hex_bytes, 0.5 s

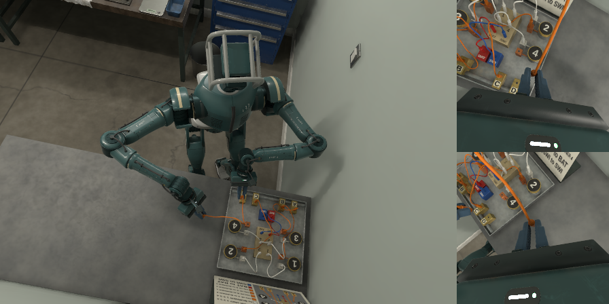R 33 1185 240, 44 84 -32, -59 0 -81, 11. L 210 1222 336, 2 81 -59, -100 0 -4, 11. Base. Camera 2203, 11 91 41, 99 -12 0

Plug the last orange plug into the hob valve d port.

7F97CC86285F85D74BFFF7F27BD7F58138027E4FFE800800800
